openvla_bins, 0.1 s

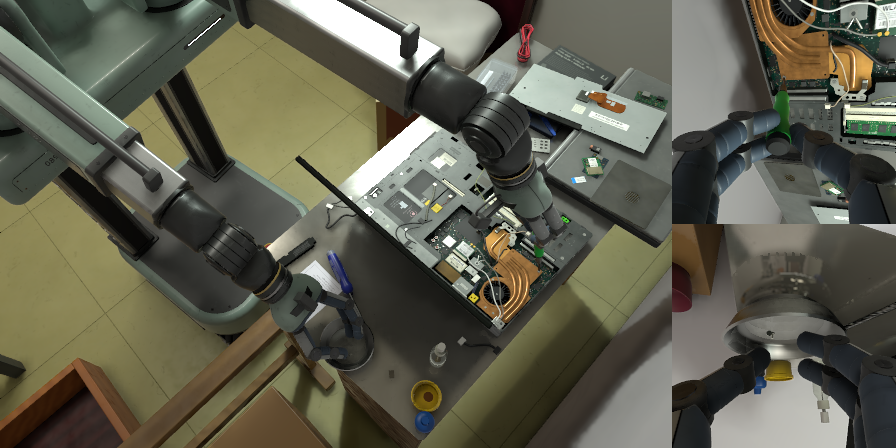R 15 188 802, 68 62 39, 50 -78 38, 20, tips 0 -19 146, 12 18 147, -12 18 147. L 305 7 760, 48 50 72, -42 -58 69, 6, tips 0 11 145, 12 -11 146, -12 -13 146. Camera 828, -10 -48 -87

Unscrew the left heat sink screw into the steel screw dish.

128 128 128 128 128 128 40 128 128 128 128 128 128 128 128 128 126 128 129 114 110 102 0 128 128 128 128 128 128 128 128 128
